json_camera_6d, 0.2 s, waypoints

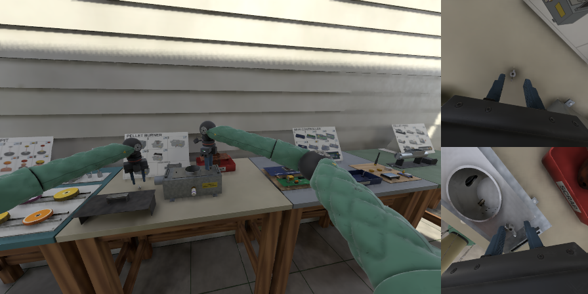R -66 105 828, 0 95 31, 31 -29 90, 40. L -461 191 831, -2 94 34, 83 -17 53, 40. Base. Camera 492, 0 -95 -31
{"right": {"position": [-0.066, 0.105, 0.828], "rotation": [-0.950, -0.099, 0.297, 0.313, -0.294, 0.903], "gripper": 0.040}, "left": {"position": [-0.461, 0.191, 0.831], "rotation": [-0.556, -0.298, 0.776, 0.831, -0.173, 0.529], "gripper": 0.040}, "base": [0.000, 0.000, 0.000]}

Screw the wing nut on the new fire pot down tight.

{"right": {"position": [-0.065, 0.114, 0.822], "rotation": [-0.950, -0.100, 0.297, 0.313, -0.296, 0.902], "gripper": 0.040}, "left": {"position": [-0.461, 0.194, 0.831], "rotation": [-0.564, -0.259, 0.784, 0.826, -0.171, 0.537], "gripper": 0.040}, "base": [0.000, 0.000, 0.000]}
